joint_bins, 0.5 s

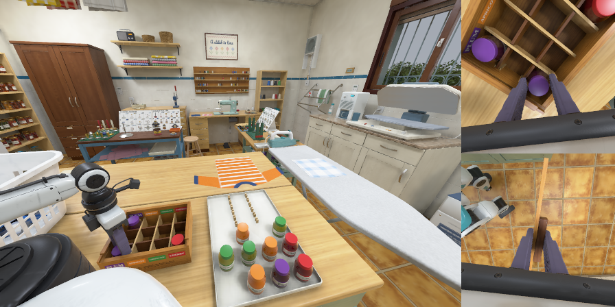R joints 147 64 -119 118 121 -101 4, 339 -300 296, 0 -1 -100, 73 -69 0, 19. L joints 93 141 -97 129 85 -88 0, 111 531 77, 0 0 -100, 20 -98 0, 44. Torso joints 391. Base. Head 46 25. Camera 135 66 544, 63 65 -42, 72 -70 0

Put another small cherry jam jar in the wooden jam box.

128 128 128 128 128 128 128 0 125 128 143 129 138 120 129 89 128 128 128 128 128 128
